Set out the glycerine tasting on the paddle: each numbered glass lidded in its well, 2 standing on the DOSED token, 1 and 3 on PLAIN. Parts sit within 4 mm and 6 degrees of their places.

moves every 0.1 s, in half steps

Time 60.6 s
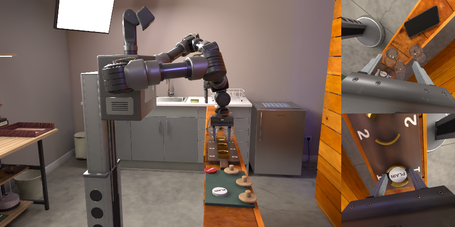C511 R563600579500600500401500514059e542505527 L561559632500600500596500529082e535473685

R492448475
R485440448
R476456417
R468480395e510476390
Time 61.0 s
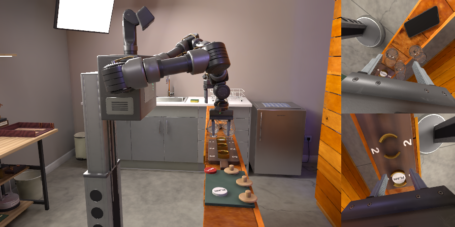C511 R559590567501600500401501514059e543497516 L561559632500600500596500529082e535473685

R465498384e505484384
R465502384e499488385
R465504384e493494387
R464502388e486496390
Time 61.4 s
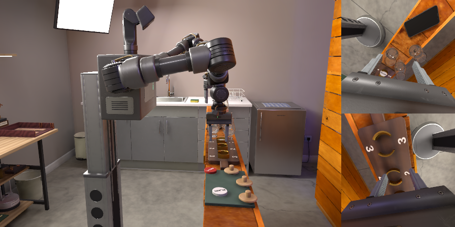C511 R552591544501600500401501514059e543495493 L561559632500600500596500529082e535473685

R464504388e478492389
R465502386
R465502384
R467502386
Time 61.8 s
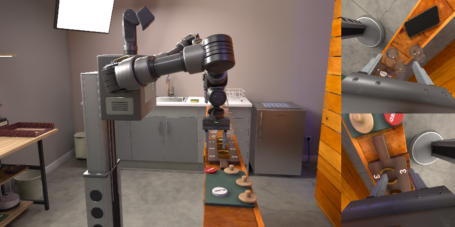C511 R545591522500600500401500514059e537494471 L561559632500600500596500529082e535473685

R465502386
R466502386e443498396
R466506390e439500402
R469510399
